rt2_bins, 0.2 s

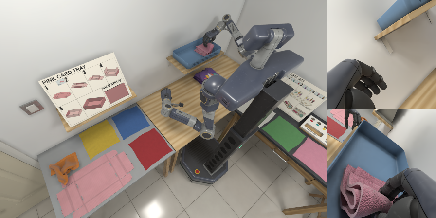R 591 -292 394, 2 22 -98, 11 97 22, 10, tips 17 37 123, 21 62 125, 4 63 125, -12 58 122, -27 60 109. L 416 231 243, 42 -41 -81, -73 38 -57, 34, tips 15 -22 124, 21 -72 125, 4 -71 125, -13 -72 121, -28 -74 109. Base. Camera -237 753 1225, 47 -34 -81, -56 -83 2

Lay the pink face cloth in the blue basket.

0 128 127 128 128 128 128 254 128 129 127 128 127 128 128 128 128 128 128 128 128 128 128 128 128 128 128 128 128 164 128 128 128 128 128 128 128 128 128 128 128 128 128 128 128 128 128 128
